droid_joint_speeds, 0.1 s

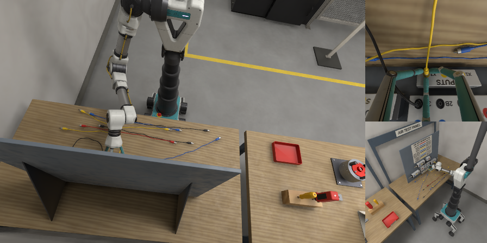R joints 14 18 -24 97 2 -60 -32, 696 -220 856, 72 2 -69, 33 87 36, 19, tips 0 -16 199, 14 7 199, -15 9 199. Torso joints 457. Base. Camera 911 23 1964, -45 7 -89, -10 99 13

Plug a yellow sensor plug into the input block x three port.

[0.00, 0.00, 0.00, 0.00, 0.00, 0.00, 0.00, 0.83, 0.000, 0.000, 0.000, 0.000, 0.000, 0.000, 0.000, 0.000, 0.000, 0.000, 0.000, 0.000, 0.00]
